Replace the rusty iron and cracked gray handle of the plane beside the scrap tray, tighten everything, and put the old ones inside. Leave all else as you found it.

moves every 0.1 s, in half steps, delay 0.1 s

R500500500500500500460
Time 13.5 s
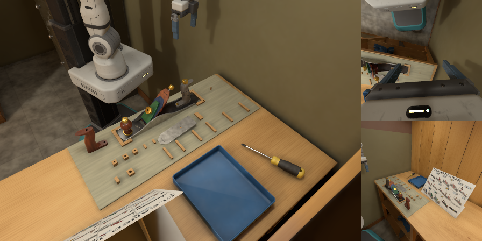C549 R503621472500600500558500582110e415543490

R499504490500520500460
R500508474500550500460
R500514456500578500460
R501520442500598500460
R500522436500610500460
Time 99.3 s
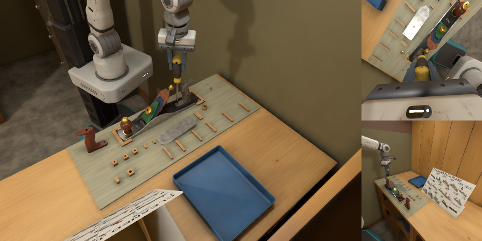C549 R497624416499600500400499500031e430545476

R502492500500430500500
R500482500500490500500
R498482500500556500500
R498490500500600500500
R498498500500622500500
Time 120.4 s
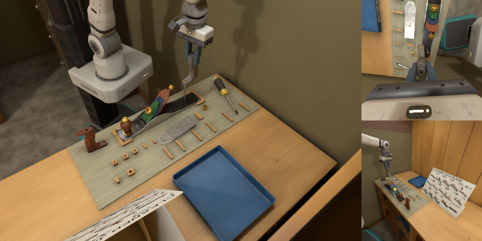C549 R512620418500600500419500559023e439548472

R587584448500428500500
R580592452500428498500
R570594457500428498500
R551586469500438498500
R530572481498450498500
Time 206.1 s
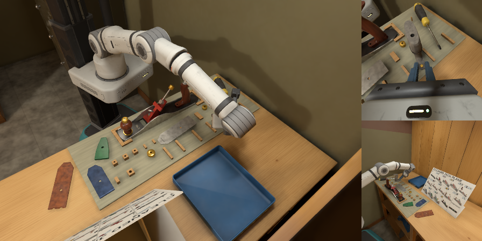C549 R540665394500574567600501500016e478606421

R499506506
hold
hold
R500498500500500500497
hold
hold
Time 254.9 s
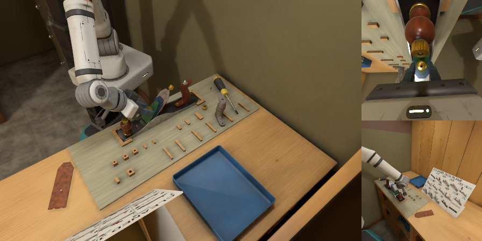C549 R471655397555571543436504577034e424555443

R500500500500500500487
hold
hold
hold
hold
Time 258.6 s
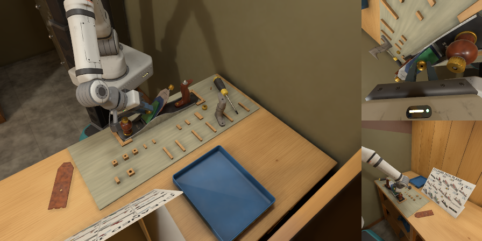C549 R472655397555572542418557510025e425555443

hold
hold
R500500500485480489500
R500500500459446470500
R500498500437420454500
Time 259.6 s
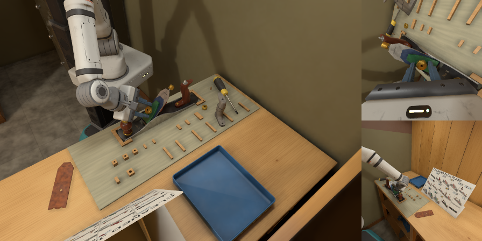C549 R472655398555572542489557418034e425555443

R500498500431408446500
R500500500431408448500
R500500500431408446500
R500500500431408446500
R500500500431408446500
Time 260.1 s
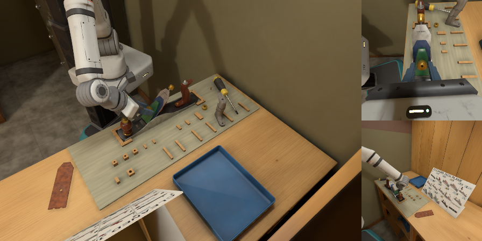C549 R472655398555572542570488429034e425555443

R500500500429408446500
R500500500429408446500
R500500500431410448500
R500500500431410448500
R500498500431408446500
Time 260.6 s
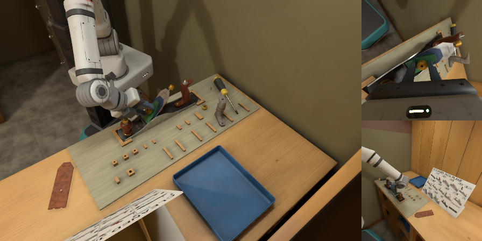C549 R472655397555572542572433520034e425555443

R500500500429408446500
R500500500429408448500
R500500500429408448500
R500500500431408446500
R500500500431408446500
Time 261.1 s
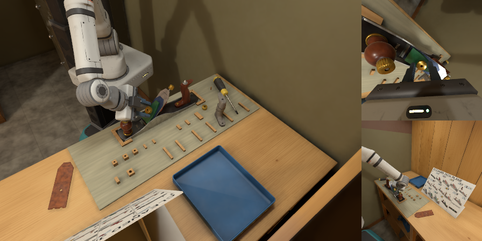C549 R472655397555572542493454588034e425555443

R500498500431408446500
R500498500444428459500
R500500500470462479500
hold
hold
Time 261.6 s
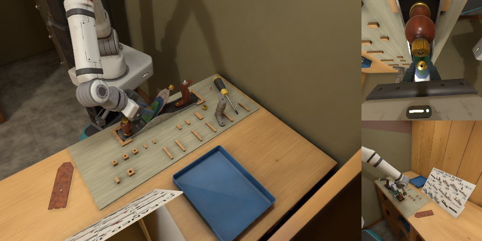C549 R472655397555572542435504576034e425555443

hold
R500500500500500500487
hold
hold
hold
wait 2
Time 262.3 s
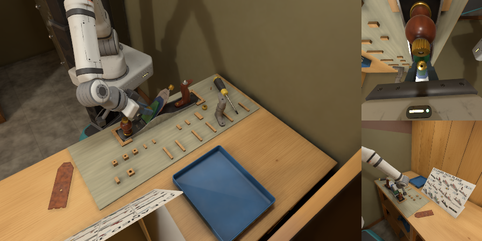C549 R472655397555572542435504576025e425555443

R498500500515520511500
R498500500541554530500
R500500500561582547500
R500500500569590554500
R500500500569592554500
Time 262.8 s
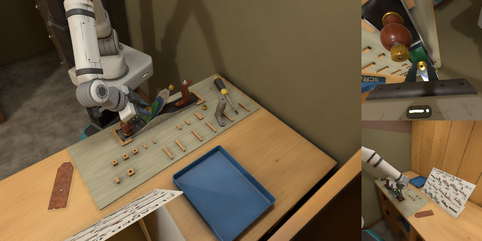C549 R472655397555572542473467591025e425555443

R500500500569592554500
R500500500569592554500
R500500500569592554500
R500500500569592554500
R500500500567594554500
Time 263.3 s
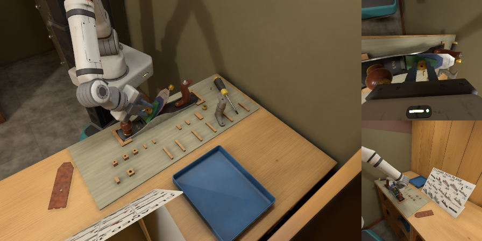C549 R472655398555572543559431541025e425555443

R500500500567594554500
R500500500569592554500
R500500500569592552500
R498500500569592552500
R498500500569594552500
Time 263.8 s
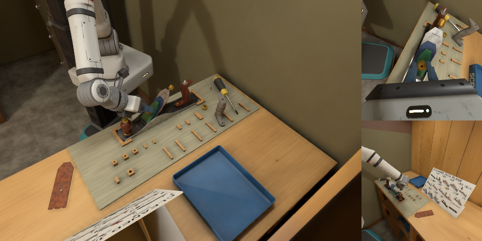C549 R472655398555573542579472445025e425555443

R498500500569594552500
R498500500569592554500
R498500500569592554500
R498500500569592554500
R498500500569594554500
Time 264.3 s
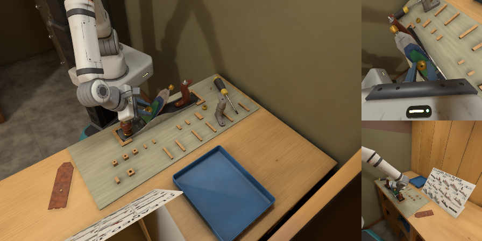C549 R472655397555572542509545411025e425555443

R498500500569594554500
R498500500567592554500
R498500500567592554500
R498500500569592554500
R498500500554574543500
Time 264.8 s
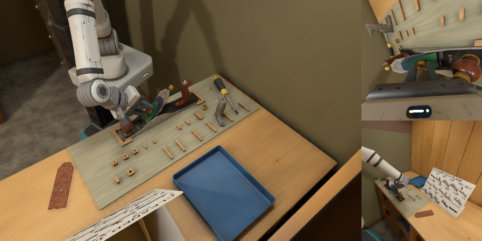C549 R472655397555572542429567478025e425555443

R498500500528538521500
hold
hold
R498500500500500500510
R498500500500500500509
hold
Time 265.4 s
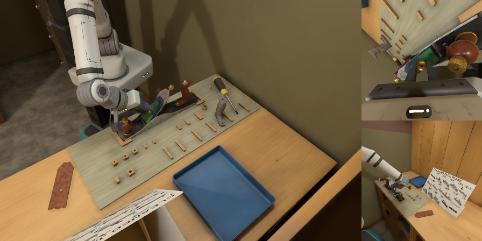C549 R472655397555572542418557509025e425555443

hold
R500500502496494496500
R500500502472464481500
R500500500448430461500
R502498500433410450500
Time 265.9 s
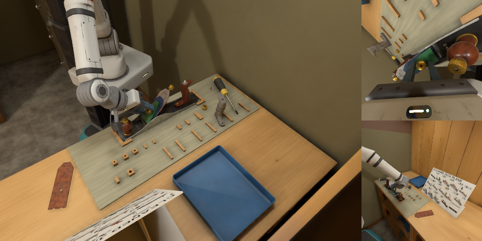C549 R472655398555573542421561497034e425555444

R500500500431408448500
R500498500431408446500
R500500500431408446500
R500500500431408448500
R500500500431408448500
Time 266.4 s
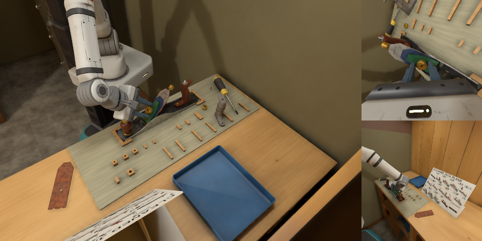C549 R472655397555572542489556418034e425555443

R500500500431406448500
R500500500431406446500
R500500500431408446500
R498500500431408448500
R500500500431408448500
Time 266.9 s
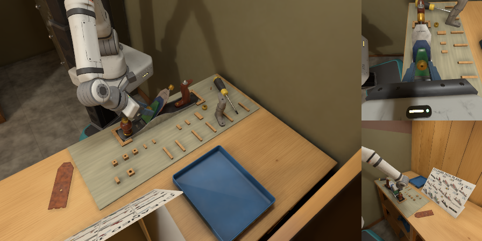C549 R472655398555572542570488429034e425555443

R500498502431406448500
R500500500431408448500
R500500500431408446500
R500500500431408446500
R500500500431406448500
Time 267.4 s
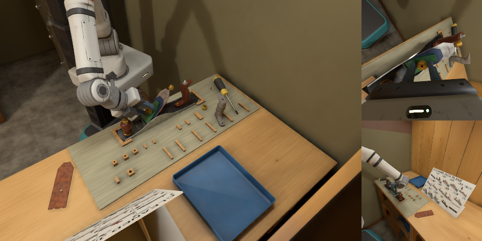C549 R472655398555573542572434520034e425555443

R500500500431408448500
R500500500431408448500
R498498500431408448500
R500498500429406448500
R500500500431406446500
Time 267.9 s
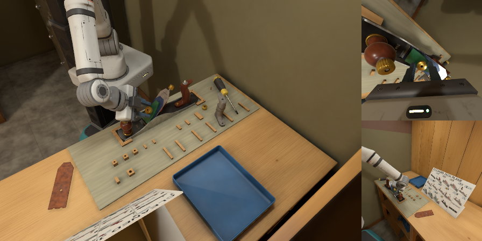C549 R472655398554573542493454588034e425555443

R500500500435414450500
R500500500459444468500
R500498500483478488500
R500500500
hold
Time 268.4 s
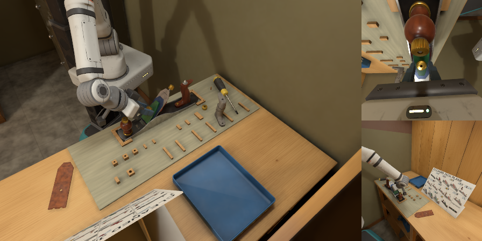C549 R472655398554573542435504576034e425555443

R500500500500500500493
hold
R500500500
R500500500500500500493
hold
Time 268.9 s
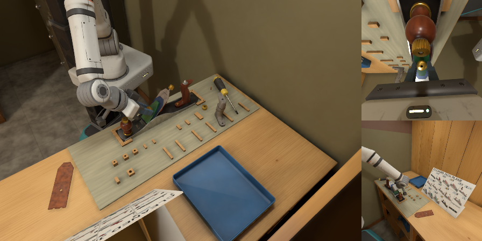C549 R472655397554573542435504576027e425555443

hold
R500500502504506504500
R500500502524534518493
R500500502548564536504
R500500500561580547500
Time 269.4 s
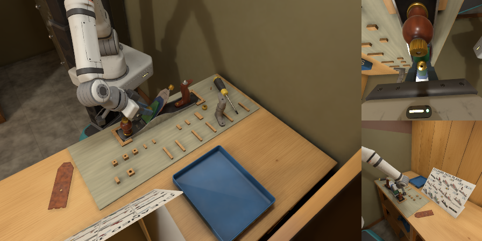C549 R472655397555573542442496581024e425555443

R500500500563584548500
R500500500561584549500
R500500500561586549500
R500500500561586549500
R500500500563586546500
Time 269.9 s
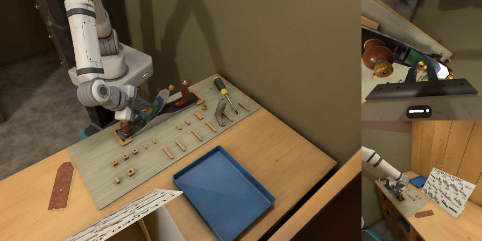C549 R472655398554573542519440578024e425555443

R500500500563584546500
R500500500563584548500
R500500500563584548500
R500500500561584549500
R500500500561584549500
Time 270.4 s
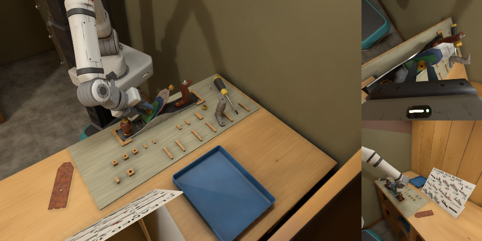C549 R472655398554573542580440501024e425555443

R498500500563586548500
R498500500563586548500
R498500500563586548500
R498500500563584548500
R498500500563586546500
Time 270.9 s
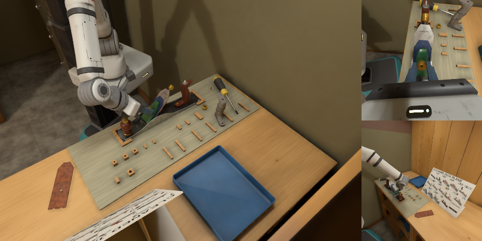C549 R472655398554573542564496423024e425555444

R498500500563586548500
R498500500561582547500
R500500500539554530504
R500500500515522513500
R500500500502504502500
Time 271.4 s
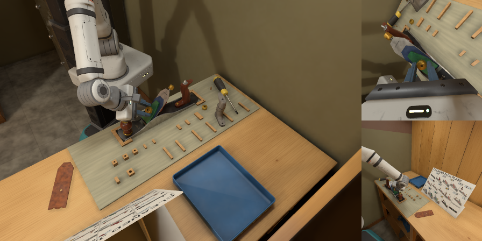C549 R472656398554573542497551414026e425555444

hold
R500500500500500500504
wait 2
R500500500519526514500
R500500500537550527500
R500500500530540523500
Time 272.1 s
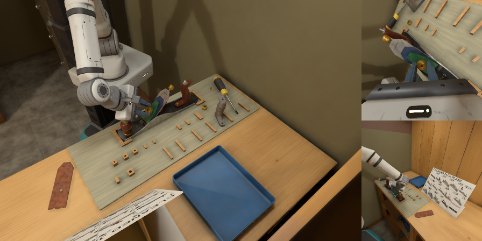C549 R472656398554573542488556418025e425555444

hold
R500500500502504502500
hold
hold
R500500500500502502510
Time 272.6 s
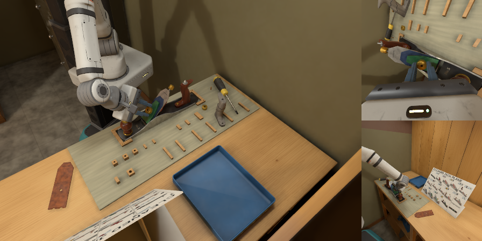C549 R472655398554573542469564429025e425555443

R500500500500502502508
hold
hold
R498496498
R489482491498498498500
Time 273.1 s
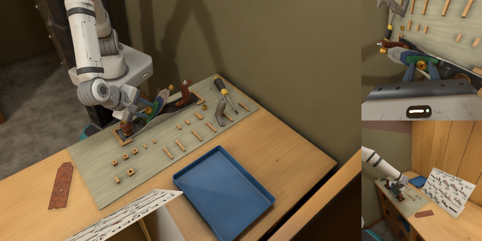C549 R472656398554573541468564430033e425555444

R478468484491490495500
R483464486471464487500
R493466491448434477500
R508466499437416470500
R516466502435410468500
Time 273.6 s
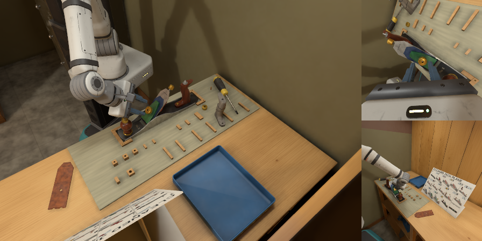C549 R469649395551576540492550414033e423553447

R527468508437408470500
R533472511437406472500
R537474513441404473500
R540476514443402475500
R544478516445402475500
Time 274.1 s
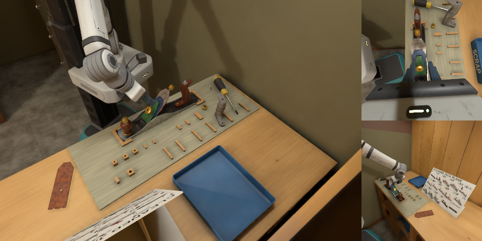C549 R475641397542584533569493428033e426550456

R546480518448400477500
R548484518450398479500
R550488517452398480500
R550492519454396480500
R550496519456394482500
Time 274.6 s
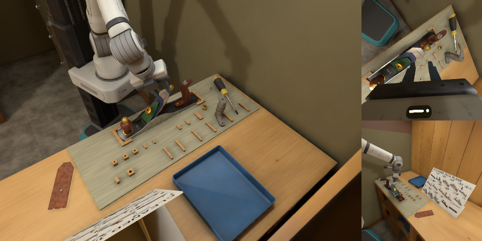C549 R487637401533591527591462518033e429548462

R550500519458394484500
R550504519458392486500
R550508519461392488500
R550512519465392489500
R550518517467390491500
